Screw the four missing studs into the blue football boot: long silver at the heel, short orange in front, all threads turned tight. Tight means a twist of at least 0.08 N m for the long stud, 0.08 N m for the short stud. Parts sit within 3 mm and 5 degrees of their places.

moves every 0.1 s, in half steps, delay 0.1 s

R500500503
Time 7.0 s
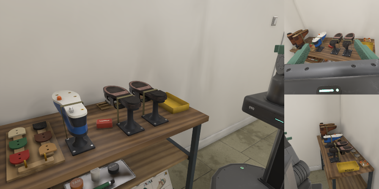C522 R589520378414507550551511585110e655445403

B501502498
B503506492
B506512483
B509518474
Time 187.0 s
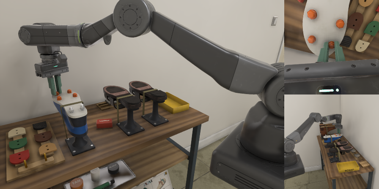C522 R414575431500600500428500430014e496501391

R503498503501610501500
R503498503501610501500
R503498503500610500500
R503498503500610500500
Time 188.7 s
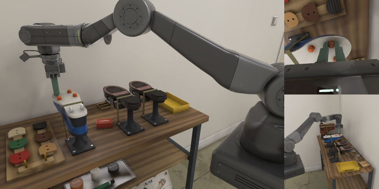C522 R414575431500600500461500592024e496501391

R504496499
R504486499
R504474499500498500540
R504454499500496500540
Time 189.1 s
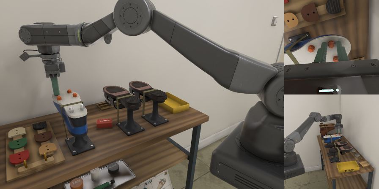C522 R414573431500600500461500592024e497500391

R507436496500494500540
R519422485500492500540
R534416472500492500540
R547424457500492500540
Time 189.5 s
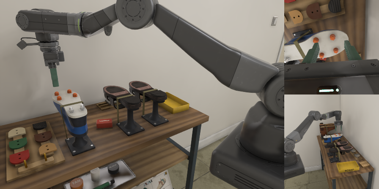C522 R416559429500600500456500590064e502489388

R557438447500492500540
R562450446500490500523
R559456449500490500500
R548464458499492499500
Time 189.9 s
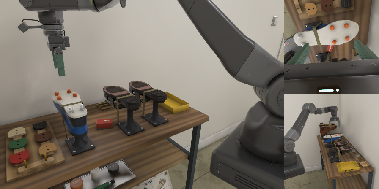C522 R428546417500600501450499587110e514470381

R537472466499492499500
R525480477500494500500
R519486485500496500500
hold
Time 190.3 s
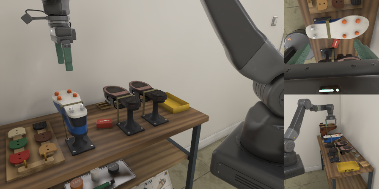C522 R435541411500600501446499584110e520463378

hold
R503498500
hold
hold
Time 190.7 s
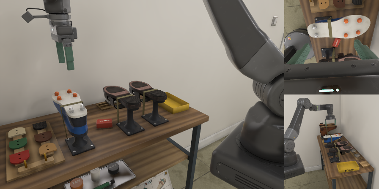C522 R436541410500600500445500584110e521463378

hold
hold
hold
hold
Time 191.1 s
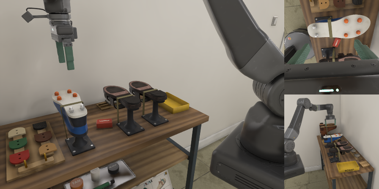C522 R436541410500600500445500584110e521463378

hold
hold
hold
hold
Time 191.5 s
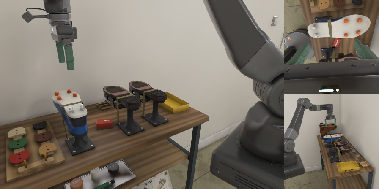C522 R436541410500600500445500584110e521463378

done
